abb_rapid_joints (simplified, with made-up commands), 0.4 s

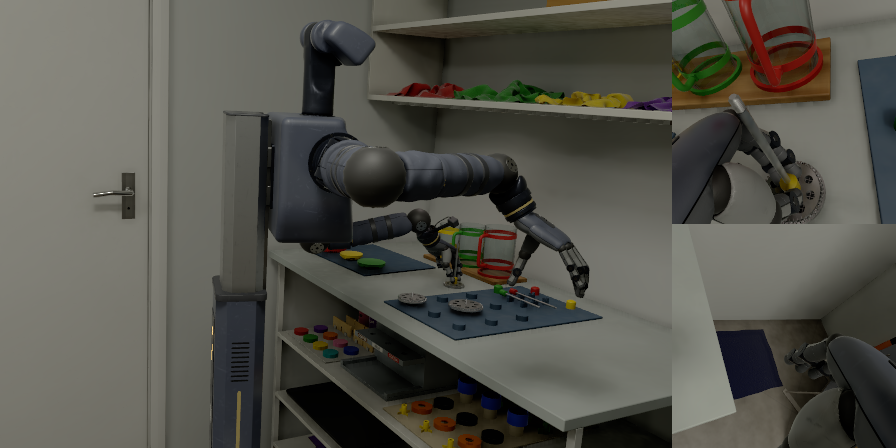R joints 69 101 -67 133 -120 73 -112, 398 -440 241, 0 0 -100, 87 -50 0, 96, tips 15 -12 123, 21 106 124, 4 106 125, -13 107 122, -28 104 102. L joints 10 32 -4 97 16 -66 57, 574 379 25, 23 -26 -94, -75 -66 0, 8, tips 16 -35 124, 24 -57 125, 6 -59 125, -9 -41 57, -21 -40 52. Torso joints 719. Base. Camera -263 -1557 565, 23 96 -19, 97 -22 5
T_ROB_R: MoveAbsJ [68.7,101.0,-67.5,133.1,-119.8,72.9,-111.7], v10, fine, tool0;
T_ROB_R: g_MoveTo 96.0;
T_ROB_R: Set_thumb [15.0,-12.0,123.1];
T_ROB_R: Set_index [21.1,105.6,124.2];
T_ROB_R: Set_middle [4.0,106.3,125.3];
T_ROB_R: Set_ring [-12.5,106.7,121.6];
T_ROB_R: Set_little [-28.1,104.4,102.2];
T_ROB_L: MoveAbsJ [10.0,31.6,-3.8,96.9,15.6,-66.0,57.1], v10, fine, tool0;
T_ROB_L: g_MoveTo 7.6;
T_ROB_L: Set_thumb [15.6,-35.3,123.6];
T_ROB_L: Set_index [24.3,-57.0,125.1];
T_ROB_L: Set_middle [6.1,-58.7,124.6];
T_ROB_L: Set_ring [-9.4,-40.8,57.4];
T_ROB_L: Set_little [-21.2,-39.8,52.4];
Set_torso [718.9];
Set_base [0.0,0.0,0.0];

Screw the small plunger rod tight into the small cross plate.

T_ROB_R: MoveAbsJ [68.7,100.8,-67.4,133.0,-119.9,73.1,-111.7], v10, fine, tool0;
T_ROB_L: MoveAbsJ [17.6,44.9,-11.9,80.7,64.1,-55.1,3.7], v200, fine, tool0;
T_ROB_L: g_MoveTo 0.0;
T_ROB_L: Set_thumb [16.6,-53.2,116.6];
T_ROB_L: Set_index [22.3,-48.8,122.0];
T_ROB_L: Set_middle [5.7,-50.0,120.9];
T_ROB_L: Set_ring [-9.9,-41.3,56.8];
T_ROB_L: Set_little [-21.3,-41.2,51.1];
